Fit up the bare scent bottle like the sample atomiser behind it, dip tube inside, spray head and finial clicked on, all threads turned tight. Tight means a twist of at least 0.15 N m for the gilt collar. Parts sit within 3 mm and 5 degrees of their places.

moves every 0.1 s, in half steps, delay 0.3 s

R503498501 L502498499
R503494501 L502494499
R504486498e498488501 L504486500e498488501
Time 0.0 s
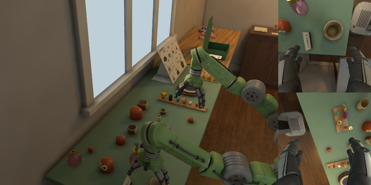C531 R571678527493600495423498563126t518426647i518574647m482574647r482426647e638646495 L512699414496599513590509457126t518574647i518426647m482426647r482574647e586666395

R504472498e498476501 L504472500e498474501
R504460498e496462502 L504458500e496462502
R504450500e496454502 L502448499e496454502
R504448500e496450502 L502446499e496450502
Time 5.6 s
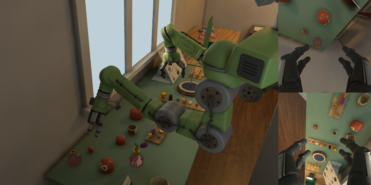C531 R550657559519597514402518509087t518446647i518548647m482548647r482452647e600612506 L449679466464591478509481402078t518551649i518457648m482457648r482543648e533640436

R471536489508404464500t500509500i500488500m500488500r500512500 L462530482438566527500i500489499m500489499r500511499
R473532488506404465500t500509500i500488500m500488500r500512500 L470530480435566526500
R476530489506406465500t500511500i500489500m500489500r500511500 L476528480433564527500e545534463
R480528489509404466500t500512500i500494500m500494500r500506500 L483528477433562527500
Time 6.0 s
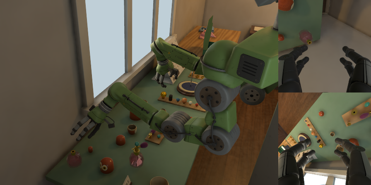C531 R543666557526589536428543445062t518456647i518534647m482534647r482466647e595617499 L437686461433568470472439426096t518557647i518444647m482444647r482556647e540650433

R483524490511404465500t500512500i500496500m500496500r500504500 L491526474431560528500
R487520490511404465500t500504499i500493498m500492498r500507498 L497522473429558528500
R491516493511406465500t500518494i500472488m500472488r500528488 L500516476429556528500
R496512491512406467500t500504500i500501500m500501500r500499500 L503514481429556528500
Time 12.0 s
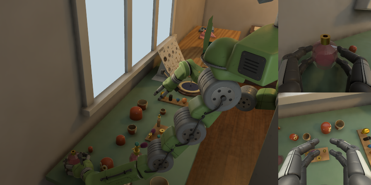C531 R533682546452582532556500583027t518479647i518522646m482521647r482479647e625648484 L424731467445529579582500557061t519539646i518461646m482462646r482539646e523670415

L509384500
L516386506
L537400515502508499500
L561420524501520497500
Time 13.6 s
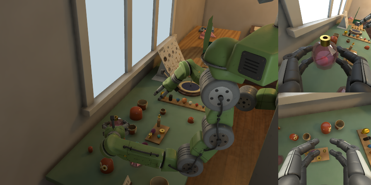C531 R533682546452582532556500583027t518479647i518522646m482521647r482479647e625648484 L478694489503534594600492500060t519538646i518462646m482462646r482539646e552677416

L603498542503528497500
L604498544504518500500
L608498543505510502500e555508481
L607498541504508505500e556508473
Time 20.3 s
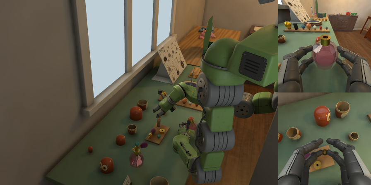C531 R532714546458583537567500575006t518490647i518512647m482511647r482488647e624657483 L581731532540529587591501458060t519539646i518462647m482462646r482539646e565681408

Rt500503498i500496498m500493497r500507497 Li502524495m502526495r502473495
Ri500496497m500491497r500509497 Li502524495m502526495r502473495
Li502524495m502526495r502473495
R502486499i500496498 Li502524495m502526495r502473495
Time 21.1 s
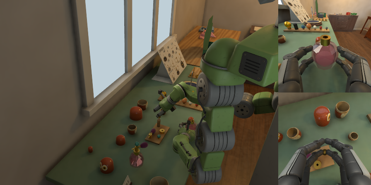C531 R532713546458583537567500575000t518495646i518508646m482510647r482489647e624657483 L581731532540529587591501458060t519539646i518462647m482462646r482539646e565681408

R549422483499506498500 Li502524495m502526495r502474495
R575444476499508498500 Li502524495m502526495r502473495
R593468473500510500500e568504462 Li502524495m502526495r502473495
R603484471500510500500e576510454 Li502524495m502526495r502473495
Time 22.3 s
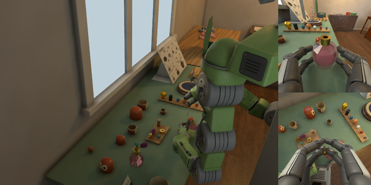C531 R574685534463582543577501564000t518495646i518508646m482510647r482489647e655657463 L581731532540529587591501458060t519539646i518462647m482462646r482539646e565680408

R504516500e503508497 Li502525495m502526495r502474495
Re500504500 Li502524495m502526495r502474495e501500497
Li502524495m502526495r502474495
Li502525495m502526495r502474495
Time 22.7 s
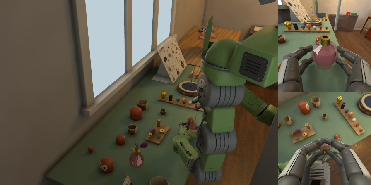C531 R582690531465583544579501561000t518495646i518508646m482510647r482489647e661661457 L581731531540529587591501458060t519539646i518462647m482462646r482539646e565680408

Li502525495m502526495r502474495
Li502525495m502526495r502474495
Li502525495m502526495r502474495
Li503525495m502526495r502474495
R492502506t500503499i500496499 Li503525495m502526495r502474495
R480508520503500501500e480516515 Li503525495m503526495r502474495
R479526522504500500500e482526514 Li503525495m503526495r502473494e501504497
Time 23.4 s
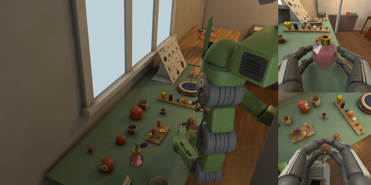C531 R583691531466583544579500561000t518495646i518508646m482510647r482489647e661662457 L581731532540529587591501458060t519539646i518462647m482462646r482539646e565680408

R490550511 Li503525495m503526495r502473494
R497566503 Li503525494m503526494r503474494
R500568500t500502499 Li503525495m503526495r503474495
R501556497 Li503525495m503526495r503474495
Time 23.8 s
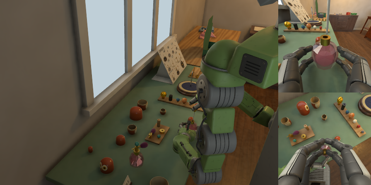C531 R580693534465582545579499561000t518495646i518508646m482510647r482489647e658665460 L581731532540529587591501458060t519538646i518462647m482462646r482539646e565681408

R501536497 Li503525495m503526495r503474495
R499524498 Li503525494m503526494r503474494
R500518500 Li503525494m503526494r503474494
R500512500 Li503525495m503526495r503474495
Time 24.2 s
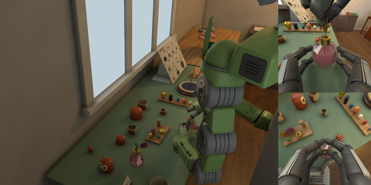C531 R579707535466582546579499561000t518495646i518508646m482510647r482489647e660668459 L581731532540529587591501458060t519538646i518462647m482462646r482539646e565681408

Li503525495m503526495r503474495
Li503525495m503526495r503474495
Li503525495m503526495r503474495
Li503525495m503526495r503474495
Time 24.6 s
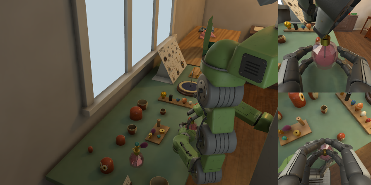C531 R579711535466582546579499561000t518495646i518508646m482511647r482490647e660669458 L581731532540529587591501458060t519538646i518462647m482462646r482539646e565681408

Li503525495m503526495r503474495
Li503525495m503526495r503474495
Li503525495m503526495r503474495
Li503525495m503526495r503474495
Li503525495m503526495r503474495
R498502501 Li503525495m503526495r503474495
Li503525495m503526495r503474495
Li503525495m503526495r503473494
Li503525494m503526494r503473494
Rt500502499i500497498r500508497 Li503525494m503526494r503474494
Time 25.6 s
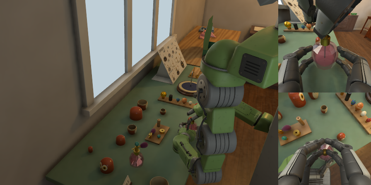C531 R579711535465582546579499561000t518495646i518508646m482511647r482490647e660669458 L581731532540529587591501458060t519538646i518462647m482462646r482539646e565681408

R499500498t500495500i500503500m500499499r500501499 Li503525495m503526495r503474495
R499496498t500483501i500515501m500511500r500488500 Li503525495m503526495r503474495
R497476499t500476500i500522500m500520499r500480499 Li503525494m503526494r503474494
R488458498497500499500t500480500i500520501r500481500 Li503525494m503526494r503474494
R456470493487492486500i500512500 Li503525494m503526494r503474494
R423494488477484471500m500505500 Li503525495m503526495r503474495
R401516484470480465500 Li503525494m503526495r503474494
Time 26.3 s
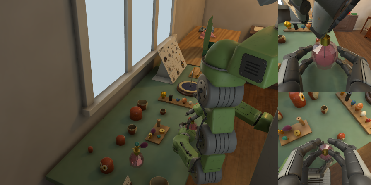C531 R579710535466582546579499561025t518479647i518520647m482519647r482481647e660668458 L581731532540529587591501458060t519538646i518462647m482462646r482539646e565681408

R394532483467478464500 Li503525495m503526495r503474495
R396538482465478465500 Li503525495m503526495r503474495
R404538480465478469500 Li503525495m503526495r503474495
R428540485473482477500 Li503525494m503526494r503474494
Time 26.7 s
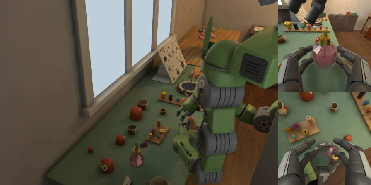C531 R565708532477593530572496569047t518468647i518531647m482531647r482469647e642667472 L581731532540529587591501458060t519538646i518462647m482462646r482539646e565681408

R452544490481488486500 Li503525494m503526494r503474494
R475548493489494494500 Li503525495m503526495r503474495
R492544497 Li503524495m503526495r503474495
R502528499 Li503524495m503526495r503474495
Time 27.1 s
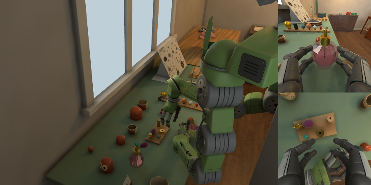C531 R545717528497600505560498580047t518468647i518531647m482531647r482469647e614659488 L581731532540529587591500458060t519538646i518462647m482462646r482539646e565681408

Li503525495m503526495r503474495
Li503525495m503526495r503473495
Li503525495m503526495r503473495
Li503525495m503526495r503474495
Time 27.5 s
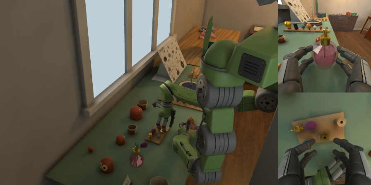C531 R542725527501600499558500582047t518468647i518531647m482531647r482469647e609659490 L581731532540529587591501458060t519539646i518462647m482462646r482539646e565681408

Li503525495m503526495r503474495
R502500499 Li503525495m503526495r503473495
Li503525494m503526494r503473494
Li503525495m503526495r503474495
Li503525495m503526495r503474495
R502500499 Li503525495m503526495r503473495
Li503525494m503526494r503473494
Li503525495m503526495r503474495
Li503525495m503526495r503474495
R502498499 Li503525495m503526495r503473495
Li503525494m503526494r503473494
R502508499t500505500i500495500m500495500r500506500 Lt499475493i503536489m503537489r503462488
R502526499 Lt499472492i503540487m503541487r503458486
R502536499t500505500i500495500m500495500r500506500 Lt499472492i503541486m503542486r503458486
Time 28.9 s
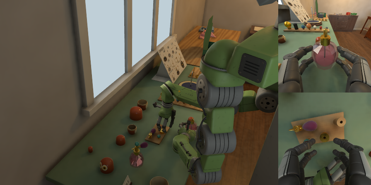C531 R542725527500600500558500582047t518468647i518531647m482531647r482469647e609660490 L581731532540529587591501458060t519539646i518462647m482462646r482539646e565681408

R502534499t500505500i500495500m500495500r500506500 Li503541486m503542486r503458486
R502526499t500505500i500495500m500495500r500506500 Lt499472492i503541486m503542486r503458486
Rt500505500i500495500m500495500r500506500 Li503541486m503542486r503458486
Rt500505500i500495500m500495500r500506500 Li503541486m503542486r503458486
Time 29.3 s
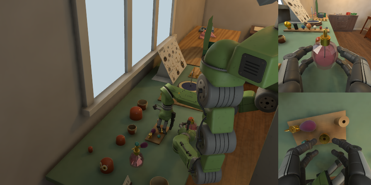C531 R542730527500600500558500582038t518473647i518527647m482526647r482475647e609661490 L581731532540529587591501458060t519538646i518462647m482462646r482539645e565681408

Rt500501500i500499500m500495500r500506500 Li503541486m503542486r503458486
Rm500495500r500506500 Li503541486m503542486r503458486
Rm500495500r500506500 Li503541486m503542486r503458486
Rm500495500r500506500 Li503541486m503542486r503458486
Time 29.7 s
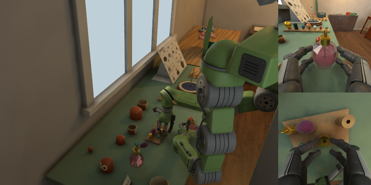C531 R542734527500600500558500582029t518478647i518523647m482521647r482481647e609662490 L581731532540529587591501458059t519538646i518462647m482462646r482539645e565681408

Rm500495500r500506500 Li503541486m503542486r503458486
Rm500495500r500506500 Li503541486m503542486r503458486
Rm500495500r500506500 Li503541486m503542486r503458486
Rm500495500 Li503541486m503542486r503458486
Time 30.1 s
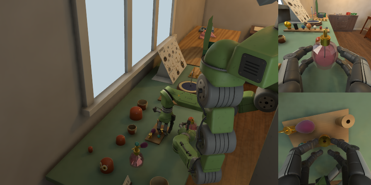C531 R542734527500600500558500582029t518478647i518523647m482515647r482488647e609662490 L581731532540529587591501458059t519538646i518462647m482462646r482539645e565681408

Rm500495500 Li503541486m503542486r503458486
Rt500502499i500497499m500498499r500503498 Li503541486m503542486r503458486
Rt500513496i500482494m500484492r500518491 Li503541486m503542486r503458486
Rt500523490i500468485m500471482r500531480 Li503541486m503542486r503458486
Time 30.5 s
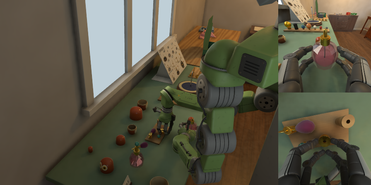C531 R542734527500600500558500582029t518478647i518523647m482509647r482495647e609662490 L581731532540529587591501458059t519538646i518462647m482462646r482539645e565681408

Rt500529486i500460478m500463474r500537472 Li503541486m503542486r503458486
R502488499m500464474 Li503541486m503542486r503458486
R502466499r500536473 Li503541486m503542486r503458486
R504438500m500464475 Li503541486m503542486r503458486
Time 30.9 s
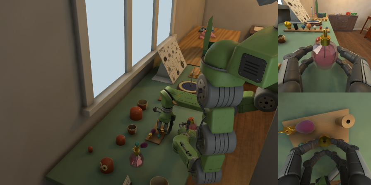C531 R542734527500600500558500582025t518480646i518521646m482507646r482497646e609662490 L581731532540529587591501458059t519538646i518462647m482462646r482539645e565681408

R511412500 Li503541486m503542486r503458486
R530404500 Li503541486m503542486r503458486
R556412504 Li503541486m503542486r503458486
R581430506 Li503541486m503542486r503458486
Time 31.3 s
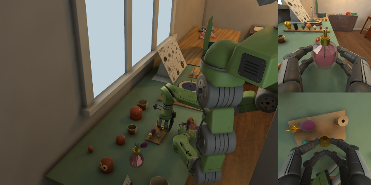C531 R543726527500600500558500582024t518481646i518521646m482507646r482498646e610660490 L581731532540529587591500458059t519538646i518462647m482462646r482539645e565681408

R596452506 Li503541486m503542486r503458486
R605470507501498497500 Li503541486m503542486r503458486
R608478508 Li503541486m503542486r503458486
R599484507 Li503541486m503542486r503458486
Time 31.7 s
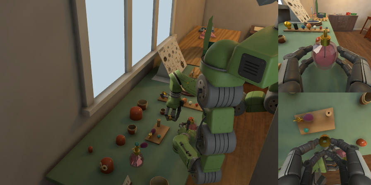C531 R554708528499600500558501582024t518481646i518521646m482507646r482498646e619657487 L581731532540529587591500458059t519538646i518462647m482462646r482539645e565681408

R583490505 Li503541486m503542486r503458486
R560504502 Li503541486m503542486r503458486
R538520503499500498500 Li503541486m503542486r503458486
R520532502 Li503541486m503542486r503458486
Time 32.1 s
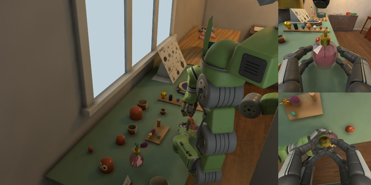C531 R576702529499600501557500582024t518481646i518521646m482507646r482498646e634656480 L581731532540529587591501458059t519538646i518462647m482462646r482538645e565681408

R509534500 Li503541486m503542486r503458486
R502526499 Li503541486m503542486r503458486
Li503541486m503542486r503458486
Li503541486m503542486r503458486
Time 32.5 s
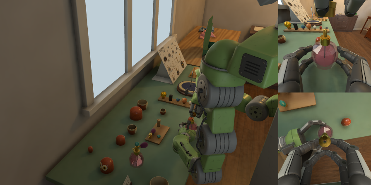C531 R585706530499600500557500582024t518481646i518521646m482507646r482498646e639657477 L581731532540529587591501458059t519538646i518462647m482462646r482539645e565681408

Li503541486m503542486r503458486
R501500497 Li503541486m503542486r503458486
Li503541486m503542486r503458486
Li503541486m503542487r503458486
Li503541486m503542487r503458486
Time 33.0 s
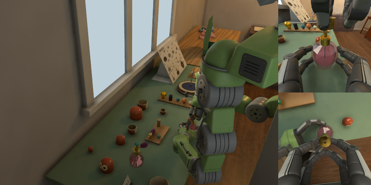C531 R585709530500600500557500582024t518481646i518521646m482507646r482498646e639658476 L581731532540529587591501458059t519538646i518462647m482462646r482539645e565681408

Li503541486m503542486r503458486
R500504500501500497500 Li503541486m503542486r503458486
R497514499505500496500 Li503541486m503542487r503458486
R497520497505500496500 Li503541486m503542487r503458486
R498518496 Li503541486m503542487r503458486
R501516497 Li503541486m503542487r503458486
